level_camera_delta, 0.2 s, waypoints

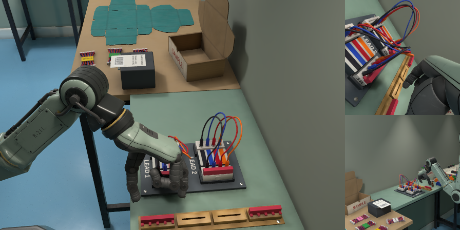R -24 559 428, 4 92 -38, 99 0 11, 51, tips 20 8 149, 19 104 150, 8 52 89, -13 48 80. Base. Camera 633, 0 64 77, 100 -1 0

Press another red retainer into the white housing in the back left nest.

R497508495483500498500t500501500i500500501m500500500 B500500500
